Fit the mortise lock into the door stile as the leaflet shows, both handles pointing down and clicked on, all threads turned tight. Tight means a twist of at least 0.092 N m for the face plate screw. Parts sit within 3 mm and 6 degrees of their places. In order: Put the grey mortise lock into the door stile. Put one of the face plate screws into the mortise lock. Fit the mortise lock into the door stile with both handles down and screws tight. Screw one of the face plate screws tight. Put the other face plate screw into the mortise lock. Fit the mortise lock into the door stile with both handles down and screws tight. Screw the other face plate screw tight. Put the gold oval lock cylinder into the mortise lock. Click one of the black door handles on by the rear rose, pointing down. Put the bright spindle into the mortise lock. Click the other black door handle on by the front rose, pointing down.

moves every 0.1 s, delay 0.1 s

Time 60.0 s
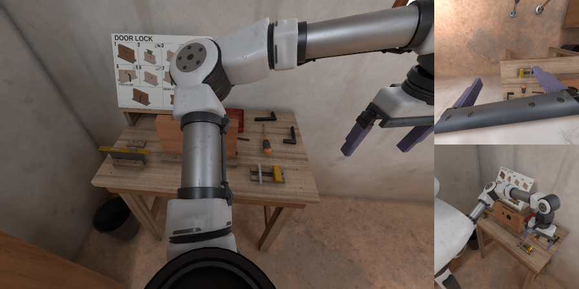C547 R577572312500600500400500492110e492539327

hold
B501502495
B503509483
B507518466
B510526451
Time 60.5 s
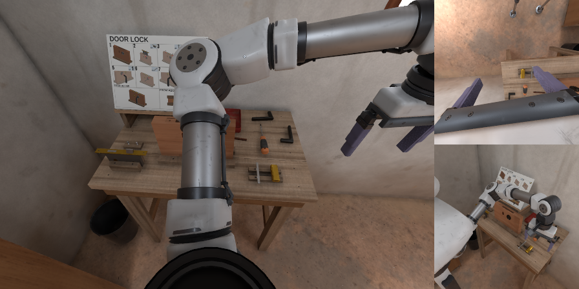C547 R577572312500600500400500492110e491539326

B513531440
B514534434
B515534433
B514532437
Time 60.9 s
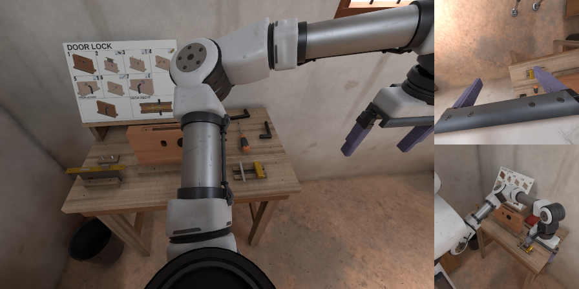C547 R577572311500600500400500492110e490539326

B512528445
B509521458
B505513474
hold
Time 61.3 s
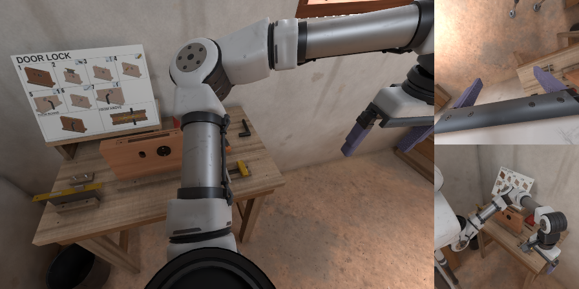C547 R577572311500600500400500492110e492539326

hold
hold
hold
hold
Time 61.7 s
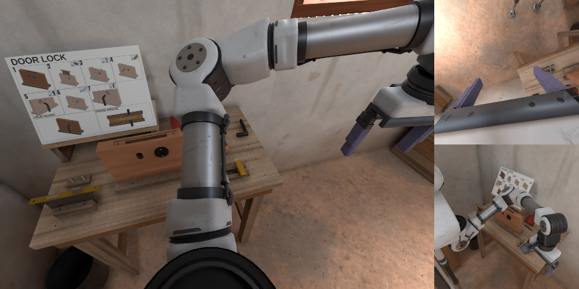C547 R577572312500600500400500492110e492539327

hold
hold
R489498495493490499500
R476495489485480498500
R463491486477474498500
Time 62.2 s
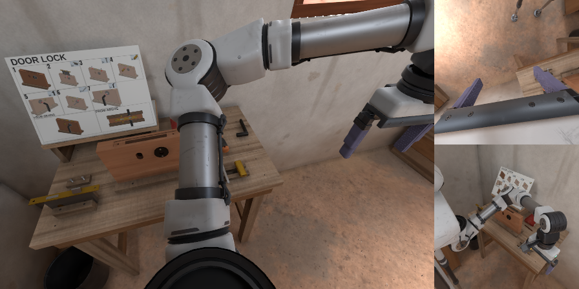C547 R574571310501600494402500482110e490539327

R456488483470473500500
R452483483464478502500
R450479484462485502500
R449475487461495500500e458539495
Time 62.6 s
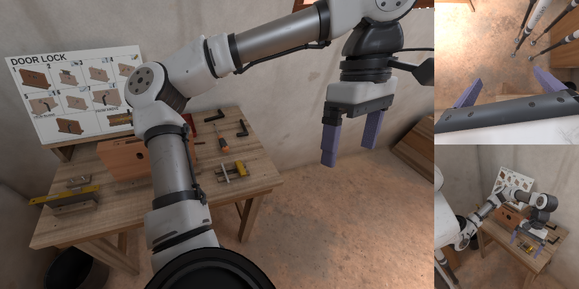C547 R558567304508591459412488455110e470548326

R449472488462503496500e465543495
R449471491464510491500e473548496
R448470494466515485500e480550496
R447471496470518478500
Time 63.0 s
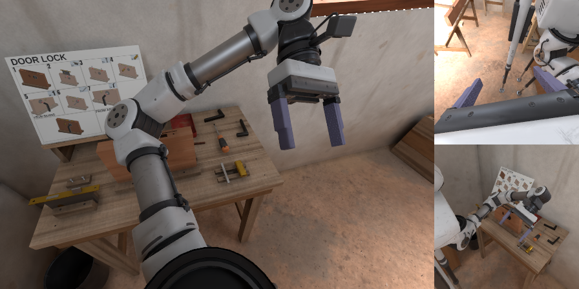C547 R534554299511552415409471471110e455566324

R446472498474519472500
R445476499478518468500e497553494
R444480499482517465500e498547492
R442487499487516465500e499542491
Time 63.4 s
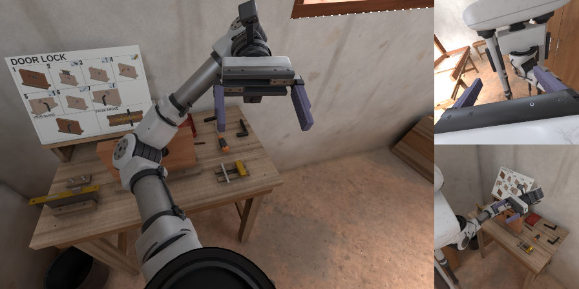C547 R512543298501516401400506500110e450588322

R442492500491514468460e514546496
R443499501497513473460e542556504
R445505501501512478460e564554509
R449511502504510484500e573541510
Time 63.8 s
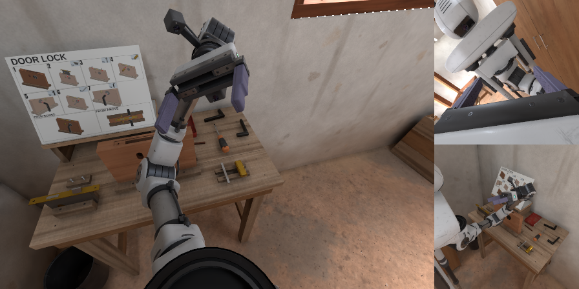C547 R488541297487510401414548516110e457607321

R451515502507508489460e570524510
R452519502510507494460e565509510
R452522503513507497470e558497510
R451525505516505500500e549486511
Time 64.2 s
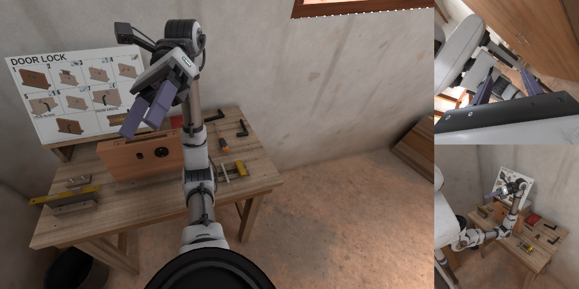C547 R467547298480523405423556530053e485619324

R451529506518502503500e538479511
R451531506521499506500e526475510
R452533507522497508500e515474509
R454534508523494509500e507474509
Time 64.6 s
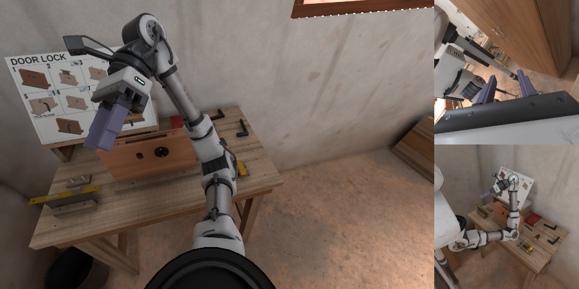C547 R447559299477547414420542544045e500611329

R455535510524491509500e499474509
R456536511524488510500e493474508
R457536511524485509500e488477506
R459537512523482508500e488473506
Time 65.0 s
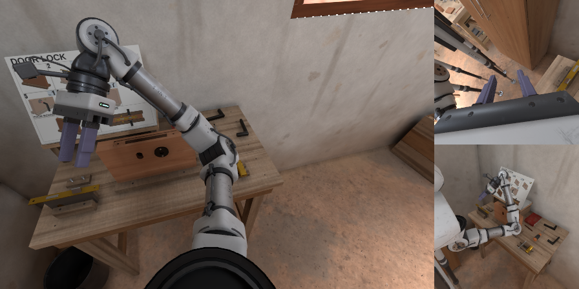C547 R428573303481569430410516540045e499600332

R460538513523480508500e489467506
R461539514522479507500e490462505
R462539516521478505500e487458504
R463540517520477503500e483458502
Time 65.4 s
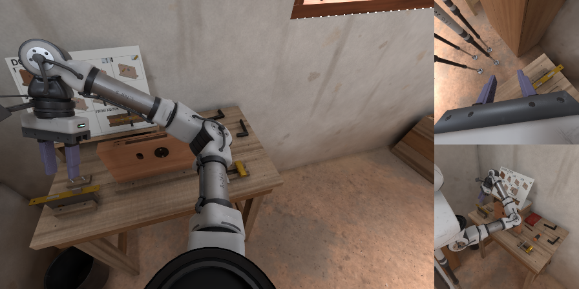C547 R411590308491587451401498514045e494589335

R465541518519477502500e479459499
R467541520518479501500e477461497
R469542521518481500500e473476495
R471543522517485500500e474494495
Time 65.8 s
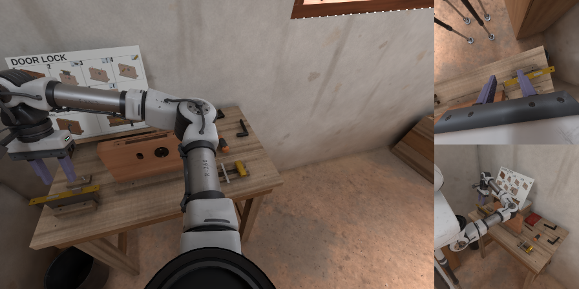C547 R397607315502597474402497480045e485572334

R473544524516491501500e477504496
R478539523514498502500
R485531518511503503500
R492521513508505504500
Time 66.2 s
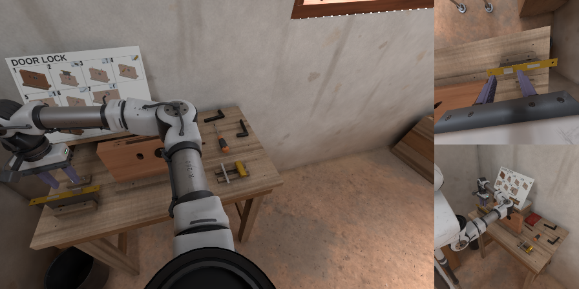C547 R387624324503600495405501470045e476572333

R497510507
hold
hold
R501510497
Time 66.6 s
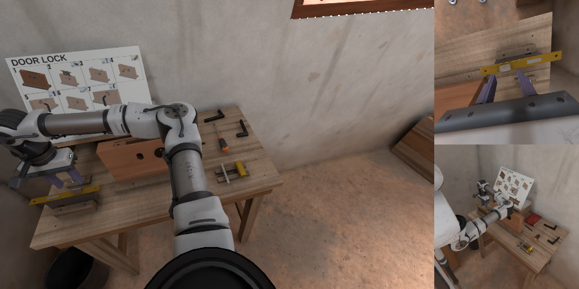C547 R385628326500600500404500473045e476573333

R503520496
R503523497
R501519499
R500511499
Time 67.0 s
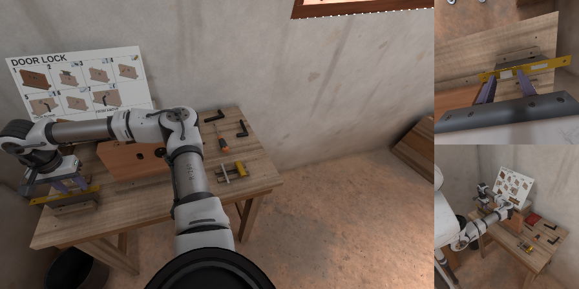C547 R386636325500600500404500474045e476576333

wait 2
R500500500500500500460
R500500500500500500460
R500500500500500500460
hold
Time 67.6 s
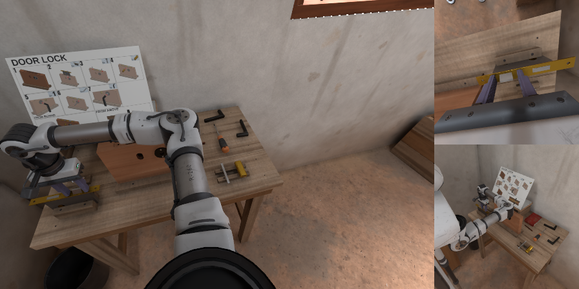C547 R386637325500600500404500474045e476578333

R500500500500500500468
hold
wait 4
R500490500
R501481501
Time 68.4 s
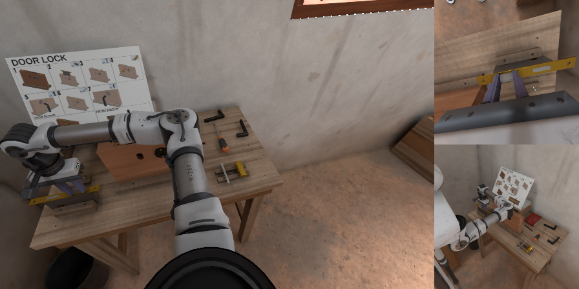C547 R386637325500600500404500474026e476578333

R505476501
R511475502
R521472505
R530468507
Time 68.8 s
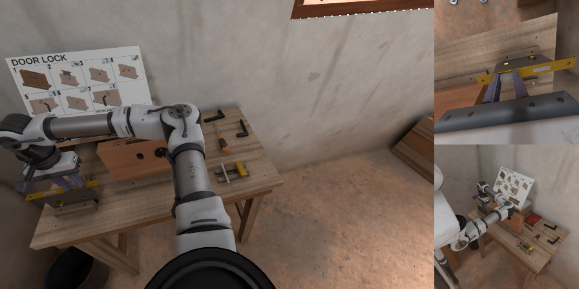C547 R388629326500600500404500474026e479573333

R535464509
R537463509
R537464511
R537465512500501500500e535488498
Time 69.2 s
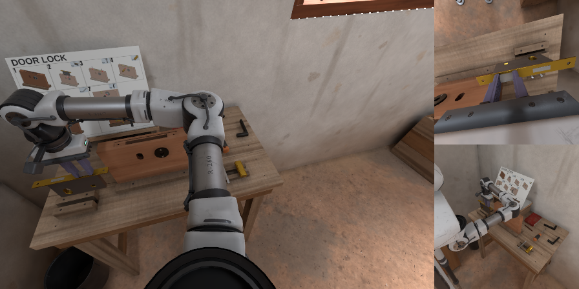C547 R402616329500600500404500473026e492567334

R537465513e535481495
R537465514e537471491
R538465516
R538467518
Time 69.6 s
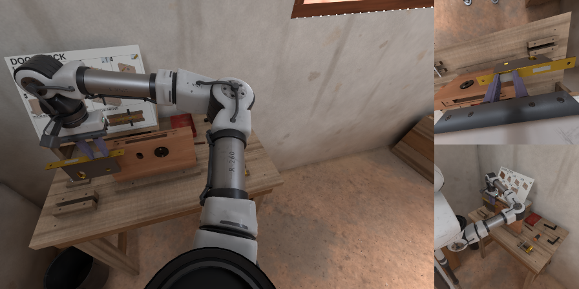C547 R418601334500600500403500474026e507557332

R537469521
R536470523
R535474527e527480486
R534478531e523480486
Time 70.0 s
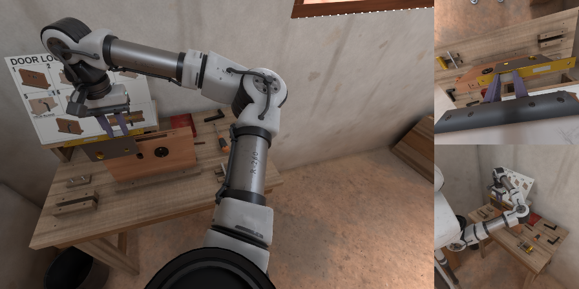C547 R433588343500600500403500474026e520552328

R531487535e519491490
R527497534
R518506525
R509511514
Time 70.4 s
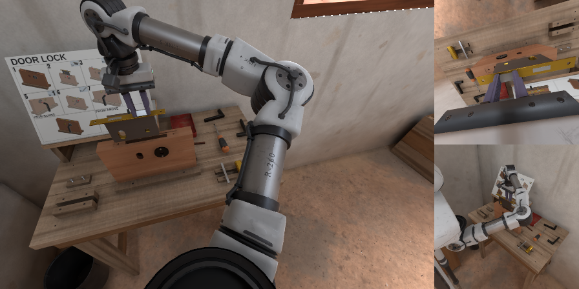C547 R447583357500600500403500474026e528548324

R502508505
hold
hold
R500498499
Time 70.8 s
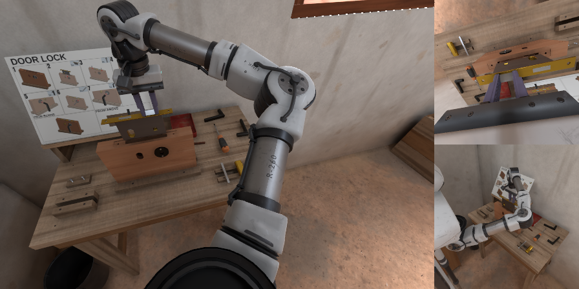C547 R449586360500600500403500474026e529550324

hold
hold
hold
R500498499500500501500
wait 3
R499503500
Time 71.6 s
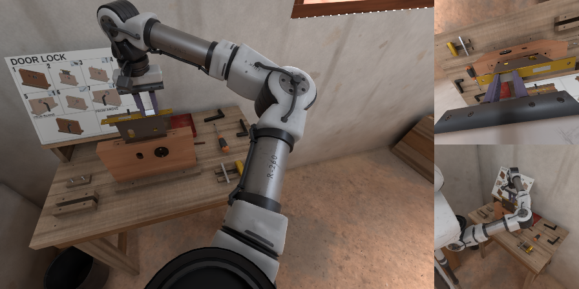C547 R449586360500600500403500474026e529550324

R499508501500499501500
R500511501
R500511500
R500515499
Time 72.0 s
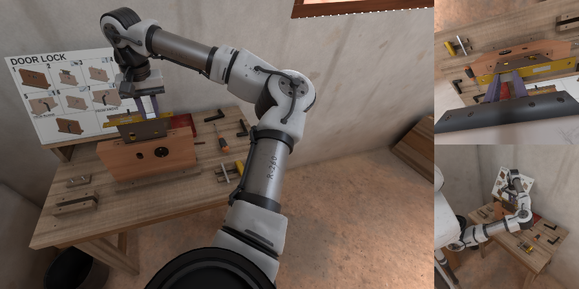C547 R449590360500600500404500473026e530551325

R500520499
R501524500499500501500
R500525500
R500525500
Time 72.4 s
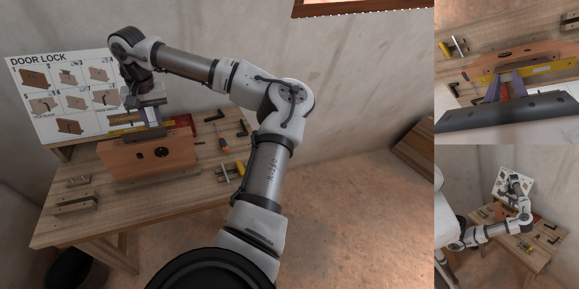C547 R449599360500600500404500473026e531556325

R500523500
R500517499
R500511499
hold
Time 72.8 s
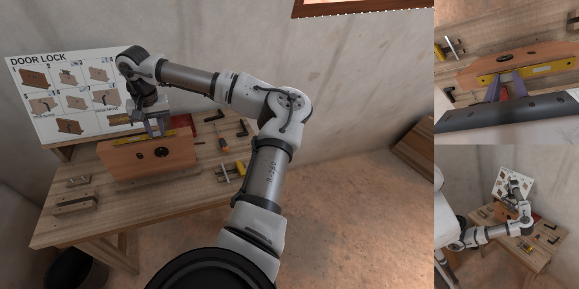C547 R449608360500600500404500473026e532561326

hold
hold
R500500500500500500514
hold
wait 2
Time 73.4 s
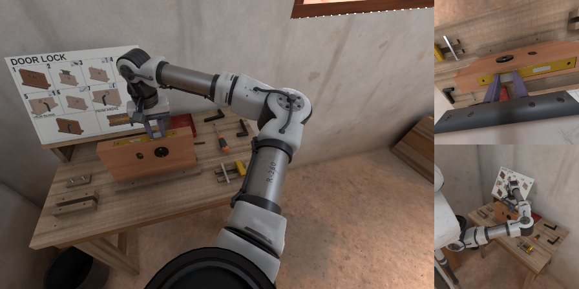C547 R449609361499600500404500474026e532561326

hold
hold
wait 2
R500490499
R497481500500500500482
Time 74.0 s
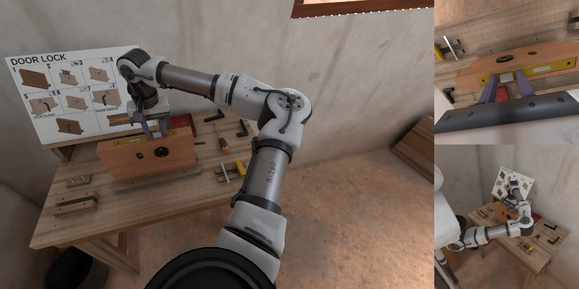C547 R449609361499600500404499474040e532561326

R486478503
R474483507
R462491512
R454498516
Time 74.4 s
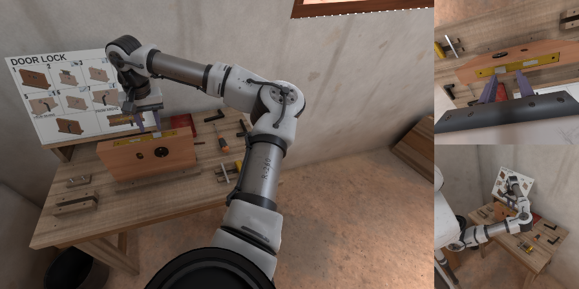C547 R443602362499600500404499474040e526557328

R450506514
R449513510
R449519504
R451523499
